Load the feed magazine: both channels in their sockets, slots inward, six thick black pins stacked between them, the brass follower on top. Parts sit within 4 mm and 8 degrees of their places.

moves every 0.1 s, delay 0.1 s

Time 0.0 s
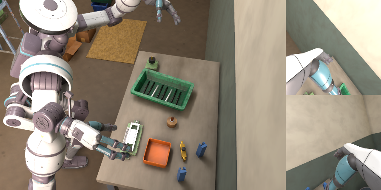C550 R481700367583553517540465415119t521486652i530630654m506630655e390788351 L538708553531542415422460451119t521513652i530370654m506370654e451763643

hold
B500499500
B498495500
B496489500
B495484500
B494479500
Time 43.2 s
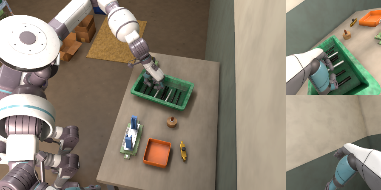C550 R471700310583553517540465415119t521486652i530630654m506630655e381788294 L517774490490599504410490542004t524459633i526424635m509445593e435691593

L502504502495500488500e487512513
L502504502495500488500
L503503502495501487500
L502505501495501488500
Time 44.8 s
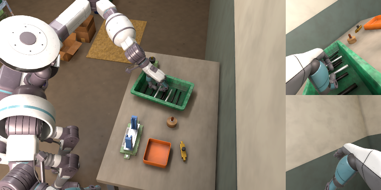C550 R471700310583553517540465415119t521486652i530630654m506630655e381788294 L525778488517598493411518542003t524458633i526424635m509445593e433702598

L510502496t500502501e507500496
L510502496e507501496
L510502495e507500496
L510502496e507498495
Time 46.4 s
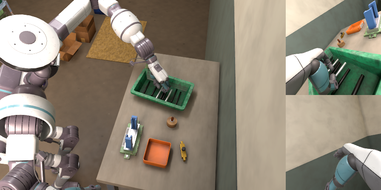C550 R471700310583553517540465415119t521486652i530630654m506630655e380788295 L529775486518598493439517578005t524460633i526424635m509445593e434697596

L498501501503519499500
L498501502503518499500
L498500502503518499500
L498500501503519499500
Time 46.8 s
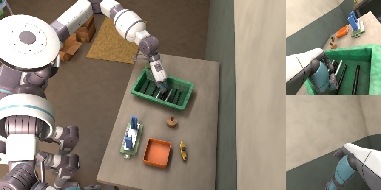C550 R471700310583553517540465415119t521486652i530630654m506630655e380788295 L528775486518598492463514592005t524460633i526424635m509445593e435704597

L499500501503519499500
L499501501503519499500e509510495
L498500501504519499500
L499500501504518499500
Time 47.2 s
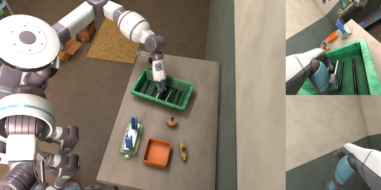C550 R471700310583553517540465415119t521486652i530630654m506630655e380788295 L527775487517598492490510599005t524460633i526424635m509445593e438711596

L499501501504518499500
L499500501503518499500
L498500501503519500500e514502489
L499500502504519499500
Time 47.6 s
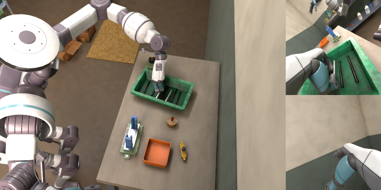C550 R471700310583553517540465415119t521486652i530630654m506630655e380788295 L527775487518598492514506599005t524460633i526424635m509445593e443714593

L499499501504518499500
L498499500504518499500
L498500501504518499500e514499487
L499500501504518499500
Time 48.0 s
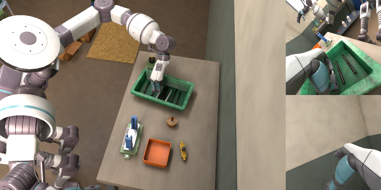C550 R471700310583553517540465415119t521486652i530630654m506630655e381788294 L526775488517598492543500590005t524460633i526424635m509445593e448715588

L499500501504518499500e513497487
L498500500504519499500
L499500501504519499500e513497486
L499500501503518499500
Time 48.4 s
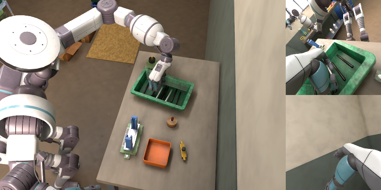C550 R471700310583553517540465415119t521486652i530630654m506630655e381788294 L525775488517598492564495577005t524460633i526424635m509445593e453714583

L499500501504518499500e511496487
L499500501504518499500
L499499500504518499500e511494486
L498500500504518499500
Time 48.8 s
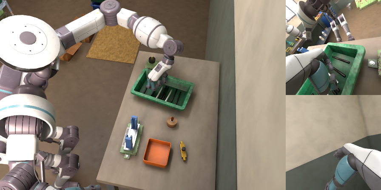C550 R471700310583553517540465415119t521486652i530630654m506630655e381788294 L524775489517598492584490553005t524460633i526424635m509445593e458713578

L499499501504518499500e509490487
L498500501504518499500e508486487
L499499501504519499500
L498500500503519499500
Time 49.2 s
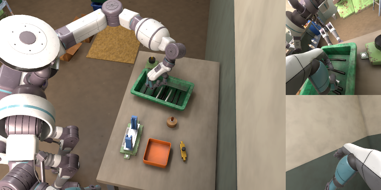C550 R471700310583553517540465415119t521486652i530630654m506630655e380788295 L524775489517598492595486529005t524460633i526424635m509445593e462710572

L498501500503518499500
L499500501504518498500e506492490
L499499501504518498500
L498499500504518499500
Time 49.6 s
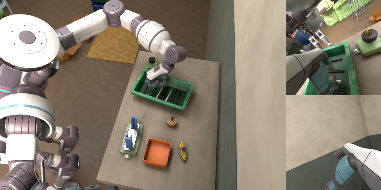C550 R471700310583553517540465415119t521486652i530630654m506630655e380788295 L523775490517598492599483501005t524460633i526424635m509445593e464708568

L498500500504518499500
L498500501504518499500e504495493
L497499502503518499500
L496499502503517499500
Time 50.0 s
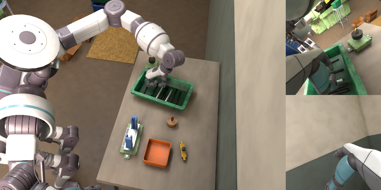C550 R471700310583553517540465415119t521486652i530630654m506630655e381788294 L522775490516598493596482477005t524460633i526424635m509445593e466706565

L497499501502510499500
L498501500
Le499496500
hold
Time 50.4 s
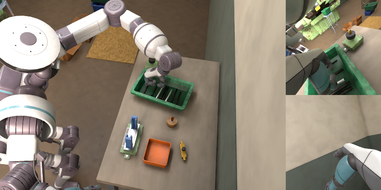C550 R471700310583553517540465415119t521486652i530630654m506630655e381788294 L521774490516598492589482458005t524460633i526424635m509445593e466705565

hold
hold
L501500500499493500500
L501500500497485500500
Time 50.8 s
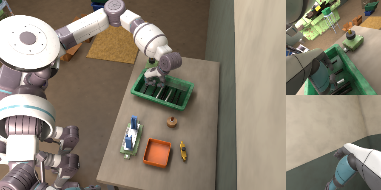C550 R471700310583553517540465415119t521486652i530630654m506630655e381788294 L521775490516598493589482458005t524460633i526424635m509445593e466704564

L502501500496482500500
L501501500496482501500e495503508
L501500500496482501500
L501499500496482500500
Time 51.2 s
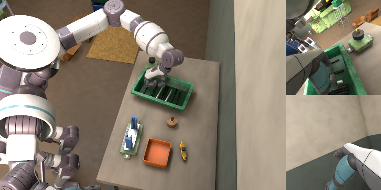C550 R471700310583553517540465415119t521486652i530630654m506630655e381788294 L522775490518598492596481478005t524460633i526424635m509445593e465706567

L500500501496482500500
L501500500496482501500e492502511
L501501500496481501500
L500500500496482501500
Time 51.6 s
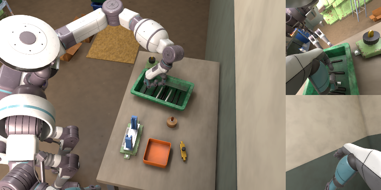C550 R471700310583553517540465415119t521486652i530630654m506630655e381788294 L522775490519598492598482509005t524460633i526424635m509445593e462708571

L500500501495482500500
L500500501495482500500
L500500501495482501500e488502514
L501500500495482501500
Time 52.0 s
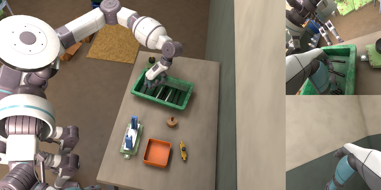C550 R471700310583553517540465415119t521486652i530630654m506630655e381788294 L522775490520598492592484536005t524460633i526424635m509445593e458710577

L501500500495482500500
L500502501495482500500
L500500501495482500500
L500500501495482501500e485501515
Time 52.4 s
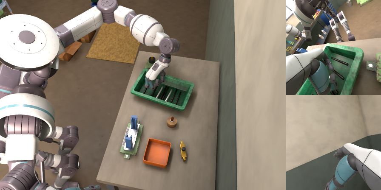C550 R471700310583553517540465415119t521486652i530630654m506630655e380788295 L523775490522597491581487558005t524460633i526424635m509445593e453712583

L500500500495482501500
L500499501495482501500
L499500500495483501500
L500500501494482500500e483502515
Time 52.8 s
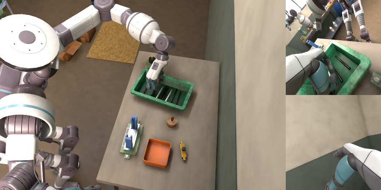C550 R471700310583553517540465415119t521486652i530630654m506630655e380788295 L523775491523597491559494580005t524460633i526424635m509445593e447713589

L499500501494482500500
L500500501495482500500
L500500500495482501500
L499501500494482501500e485500511
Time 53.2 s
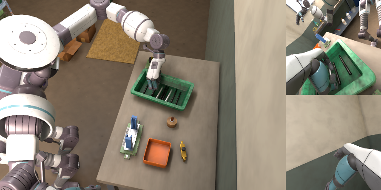C550 R471700310583553517540465415119t521486652i530630654m506630655e380788295 L523775491524597490539500592005t524460633i526424635m509445593e440714595

L499500501494483501500
L499500501494483500500
L500499500494482500500
L499501500495482501500e485494509
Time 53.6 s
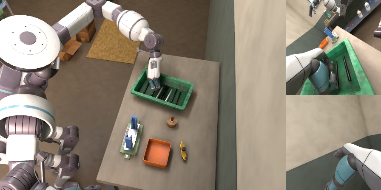C550 R471700310583553517540465415119t521486652i530630654m506630655e381788294 L523775491525596489510509599005t524460633i526424635m509445593e434714600

L500501500495482501500
L500500500494482501500
L499500500494482501500e488490507
L499500500495482500500
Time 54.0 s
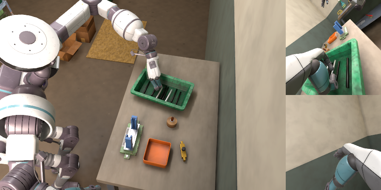C550 R471700310583553517540465415119t521486652i530630654m506630655e380788295 L523775491526596488483517597005t524460633i526424635m509445593e428711603

L499500500495483500500
L499500500494483501500e492482501
L499501500494482501500
L499500499494482501500e494494502
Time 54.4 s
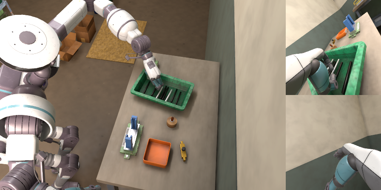C550 R471700310583553517540465415119t521486652i530630654m506630655e380788294 L522775491528595488459524588005t524460633i526424635m509445593e424705604

L499500499494482501500e494516506
L500501500494482502500
L500501501494482501500
L500500500494482501500
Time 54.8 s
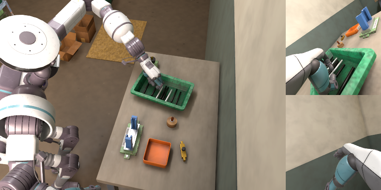C550 R471700310583553517540465415119t521486652i530630654m506630655e381788294 L522775491529595487437529572005t524460633i526424635m509445593e422708606

L500500499494482501500
L500500500494482501500
L500500500494482501500
L500500500494482501500e505514498
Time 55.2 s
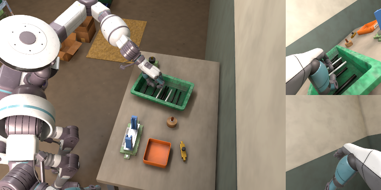C550 R471700310583553517540465415119t521486652i530630654m506630655e381788294 L522775490530594486420533550005t524460633i526424635m509445593e421717607

L500500499494482501500
L499500499494483501500
L499501499493483501500e509508495
L500501499493482501500
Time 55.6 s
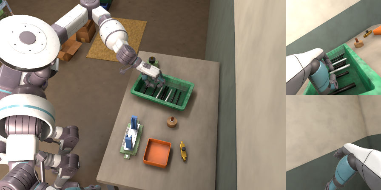C550 R471700310583553517540465415119t521486652i530630654m506630655e380788294 L522775490532594485409535524005t524460633i526424635m509445593e424723606

L500500498494482501500
L500500499494483502500
L499501498494483502500
L500501499494482502500e518503489
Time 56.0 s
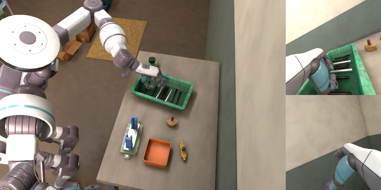C550 R471700310583553517540465415119t521486652i530630654m506630655e381788294 L522775490534593484406534496005t524460633i526424635m509445593e429726604

L500501498494482502500
L500500499494483502500
L500501499494483502500
L500501499494483502500e519503486
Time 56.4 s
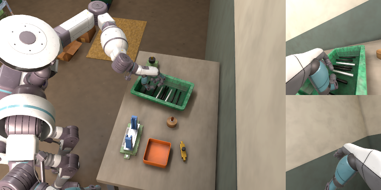C550 R471700310583553517540465415119t521486652i530630654m506630655e380788294 L522775489535592483409529469005t524460633i526424635m509445593e435728599

L500501498494483502500
L500500498494483503500
L500501498493483503500e519496484
L500500498493483502500
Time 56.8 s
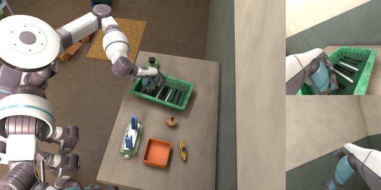C550 R471700310583553517540465415119t521486652i530630654m506630655e381788294 L522775489537591483420522445005t524460633i526424635m509445593e443730593

L501499499494482502500
L500501499494483503500e517505484
L501501498493483503500
L501500498493483503500
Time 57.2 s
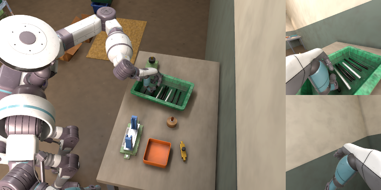C550 R471700310583553517540465415119t521486652i530630654m506630655e381788294 L522775489538591483436512424005t524460633i526424635m509445593e449731587

L501500498493483503500
L501501498494484502500e512506487
L501500499496490501500
hold
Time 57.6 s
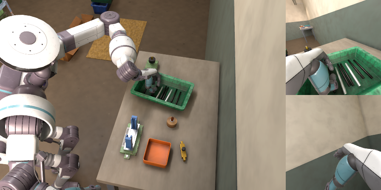C550 R471700310583553517540465415119t521486652i530630654m506630655e381788294 L522775488539590482456501410005t524460633i526424635m509445593e455734581

L500500500
hold
hold
L503504499500501501500
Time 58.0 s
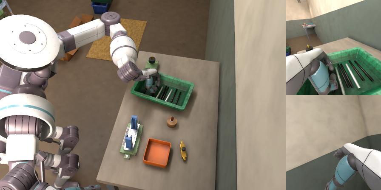C550 R471700310583553517540465415119t521486652i530630654m506630655e380788295 L523775488539590482459500409005t524460633i526424635m509445593e455734581

L505508499
L504513499
L501515500
L499511501
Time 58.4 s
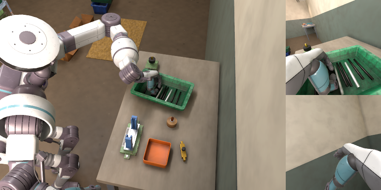C550 R471700310583553517540465415119t521486652i530630654m506630655e380788295 L524779487538591482458499409005t524460633i526424635m509445593e456736580

L498504501
L496501502
L494501503
L493501503t499499500e497497504
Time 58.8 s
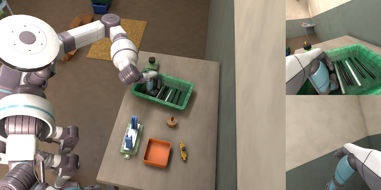C550 R471700310583553517540465415119t521486652i530630654m506630655e380788295 L523781488538590482458499409005t525460633i526424635m509445593e455738581

L492501503
L491501504
L492501504
L495500503
